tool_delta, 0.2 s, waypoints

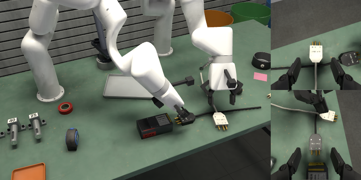R 154 683 706, 56 81 18, 30 0 -95, 75. L 319 681 732, 3 86 -51, -100 0 -6, 75. Camera 774, -2 64 77, 100 3 0

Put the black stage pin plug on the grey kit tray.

R498499512 L499500512
